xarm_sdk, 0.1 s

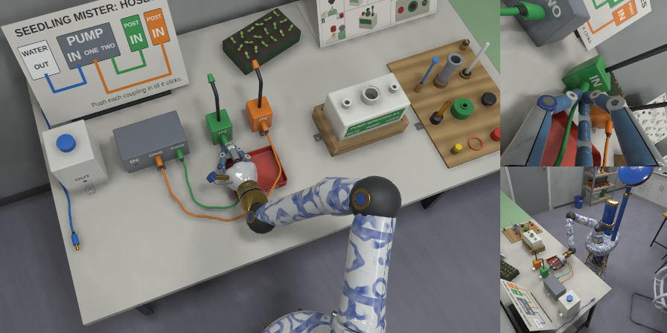R 667 -135 55, 93 -24 -29, -7 -87 48, 0, tips 0 -10 147, 3 2 144, -8 6 147. Base. Camera 174 170 1242, 32 -25 -91, -58 -81 2
arm.set_servo_cartesian([667.4, -134.6, 55.2, 121.5, -55.7, 48.7])
arm.set_gripper_position(0)
arm.move_thumb(0.0, -9.8, 147.3)
arm.move_index(3.0, 1.8, 144.1)
arm.move_middle(-8.3, 5.8, 146.6)
base.move(0.0, 0.0, 0.0)

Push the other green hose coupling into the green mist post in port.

arm.set_servo_cartesian([665.7, -133.9, 58.2, 130.8, -52.1, 41.2])
arm.set_gripper_position(117)
arm.move_thumb(0.0, -18.9, 146.2)
arm.move_index(16.2, 9.0, 146.1)
arm.move_middle(-16.5, 9.3, 146.5)
base.move(-0.2, 0.0, 0.0)
